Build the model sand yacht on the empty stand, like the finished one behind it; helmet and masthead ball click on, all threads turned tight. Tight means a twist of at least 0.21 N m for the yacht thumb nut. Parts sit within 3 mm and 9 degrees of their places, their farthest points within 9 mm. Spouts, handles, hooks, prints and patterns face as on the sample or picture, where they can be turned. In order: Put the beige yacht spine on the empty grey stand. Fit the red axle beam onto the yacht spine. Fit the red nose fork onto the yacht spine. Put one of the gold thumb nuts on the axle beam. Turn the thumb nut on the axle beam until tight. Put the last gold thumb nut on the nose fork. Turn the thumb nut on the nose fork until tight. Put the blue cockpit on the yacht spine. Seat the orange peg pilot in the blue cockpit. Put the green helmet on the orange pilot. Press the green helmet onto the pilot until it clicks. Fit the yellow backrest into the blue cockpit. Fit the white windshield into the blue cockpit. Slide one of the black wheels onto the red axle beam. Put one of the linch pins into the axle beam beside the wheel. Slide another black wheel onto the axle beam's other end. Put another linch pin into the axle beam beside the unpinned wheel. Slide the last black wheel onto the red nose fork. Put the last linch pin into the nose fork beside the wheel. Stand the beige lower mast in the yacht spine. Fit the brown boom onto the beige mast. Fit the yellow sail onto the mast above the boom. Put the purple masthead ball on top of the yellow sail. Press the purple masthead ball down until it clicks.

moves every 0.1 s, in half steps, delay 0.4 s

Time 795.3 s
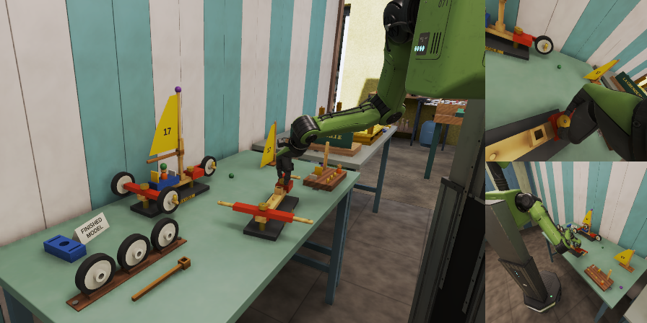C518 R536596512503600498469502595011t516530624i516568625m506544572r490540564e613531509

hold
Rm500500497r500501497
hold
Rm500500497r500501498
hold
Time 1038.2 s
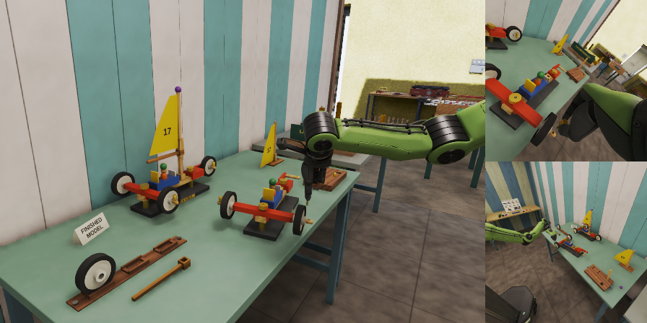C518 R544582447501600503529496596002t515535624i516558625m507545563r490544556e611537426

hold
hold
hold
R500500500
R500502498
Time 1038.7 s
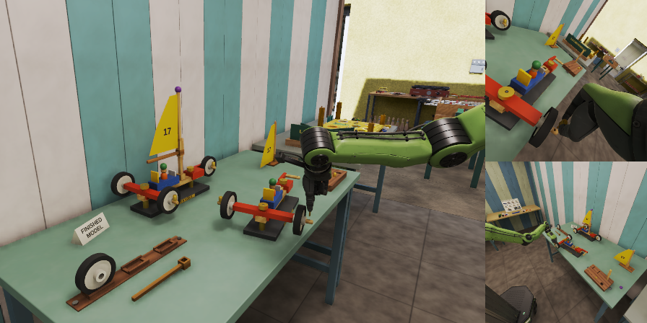C518 R546589449502600503535496593002t515535624i516558625m507545563r490544556e610539424

R500506498
R500510498500498502500
R500512498
R500510498500498500500
R500510500500496500500
R500510500500496500500
R500508500500496500500
R500508500500496500500
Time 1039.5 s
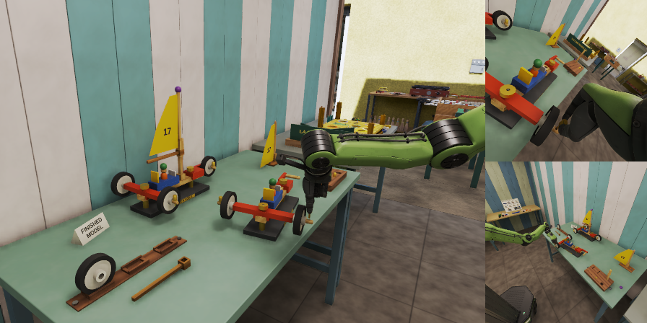C518 R546591449501600503535497594002t515535624i516558625m507545563r490544556e611539424

R500510500500496500500
R500510500500496500500
R500510500500496500500
R500508500500496500500
R500508500500496500500
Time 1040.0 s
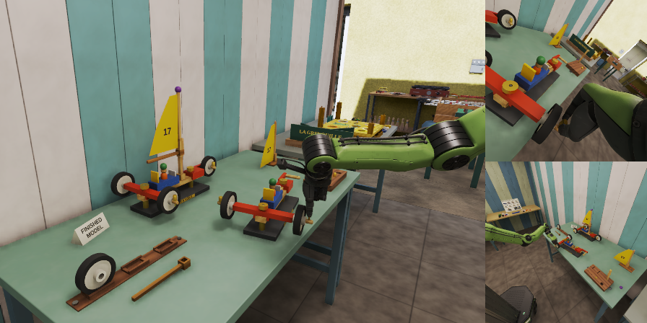C518 R546594449501600503531497595002t515535624i516558625m507545563r490544556e612540424

R500508498
R500504498500498500500
hold
R500500500t502508498
hold
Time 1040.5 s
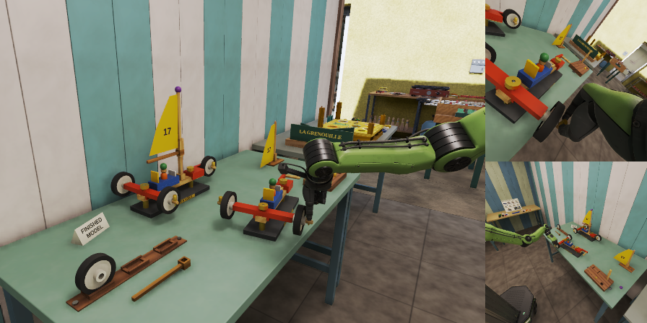C518 R546596449501600502528497596002t515535624i516558625m507545563r490544556e613541424

Rt501505499i501495499
Rt500501500i500499500
Rt500499500i500501500
Rt500497500i500502500
Rt500496500i500504500
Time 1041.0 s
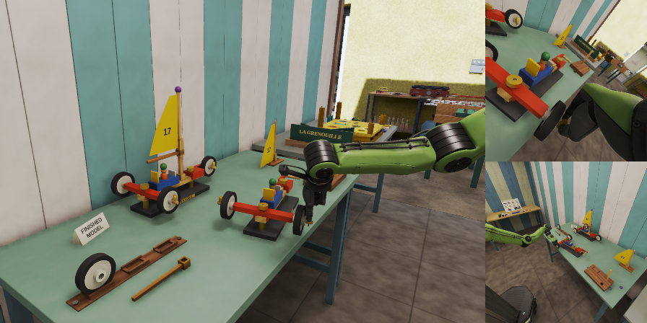C518 R546597449501600502527498596002t515535624i516558625m507545563r490544556e613541424

Rt499494500i499507500m500500502r500499501
Rt500495500i499507500m500501504r500498505
Rt500496500m500499506r500499505
Rm500499503r500499505
Ri500501500m500498505r500499505
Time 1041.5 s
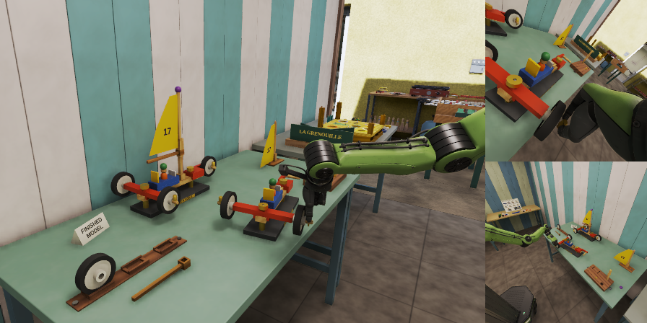C518 R546597449501600502527498596005t515532624i516560625m507545563r490544556e613541424

Rm499499505r500499504
Rm499500505r500499503
Rm500500502
Rm500500501
Rm500500501r500500501
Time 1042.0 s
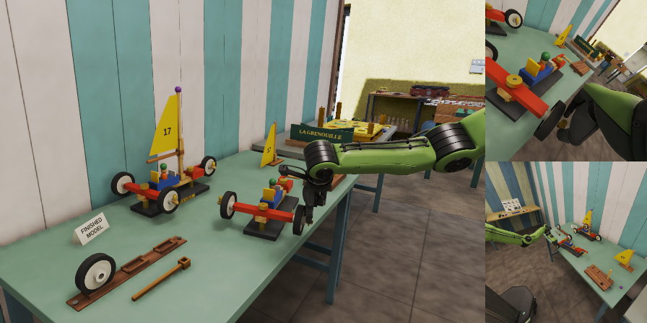C518 R546597449501600502527498596015t515526624i515568625m507544569r490541563e613541424

R500492500
R500476502502502498500
R500458504504500498500
R501448506506496501500
R507456511510488501500
R514480519514478503500
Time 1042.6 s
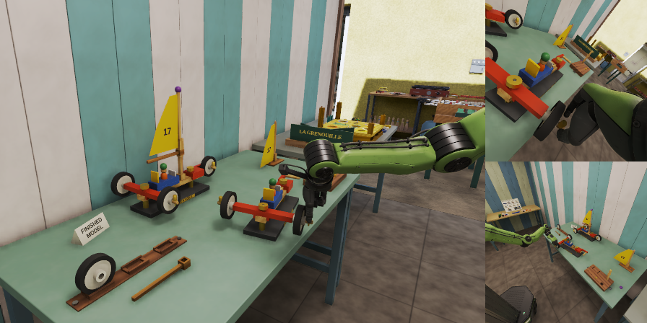C518 R546596449501600503527497596015t515526624i515568626m506543574r490540566e613541424

R520502522516470504500
R523514516514466503500
R523516508512464503500
R524516500510464501500
R527514495508464501500
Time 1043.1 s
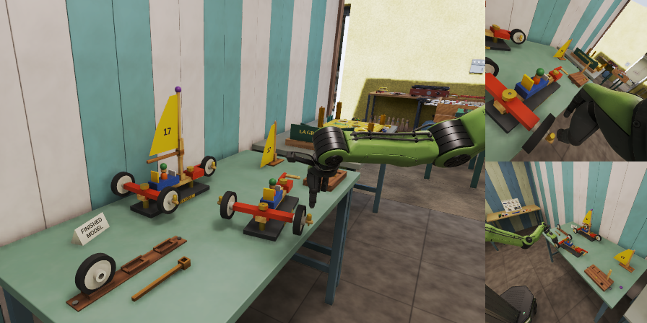C518 R548587452499599511516489598015t515526624i515568626m506543574r490540566e617540430

R525514490506468501500
R521512490504474498500
R517510490502480498500
R511506491502488498500
hold
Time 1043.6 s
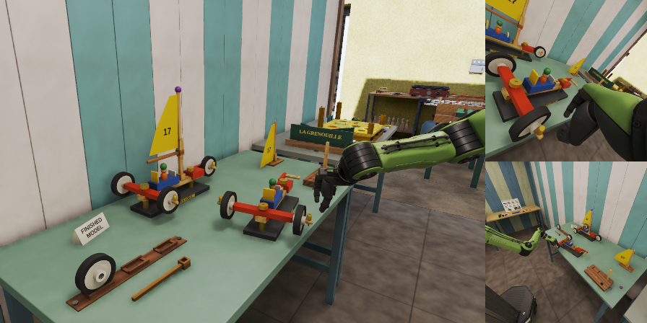C518 R554591454492598520484479597015t515526624i515568626m506543574r490540566e631542442

R500502498500498500500
hold
hold
R500496500
R500486500e500486500
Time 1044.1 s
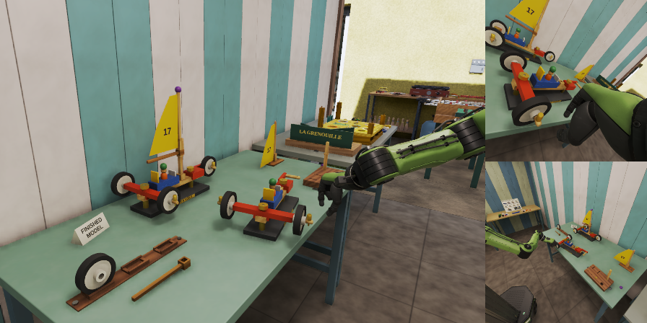C518 R557592452490597521472477593015t515526624i515568626m506543574r490540566e638541447

R500470500e500470500
R500454500e500458500
R502444500e498452502
R502442500e498450502
R502450500e500454500
R500456500e500456500
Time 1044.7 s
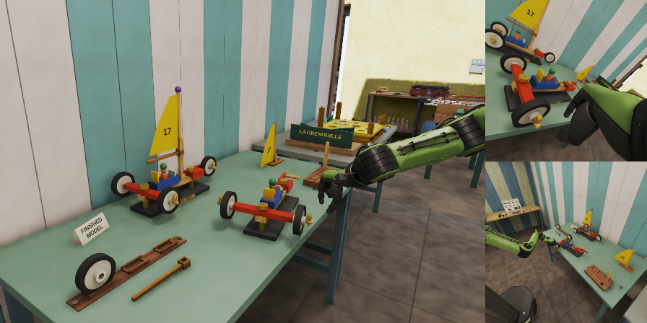C518 R557590452490597521472477593015t515526624i515568626m506543574r490540566e638538447

R500464500e502458498
R502476500e502470498
R502492500
hold
hold
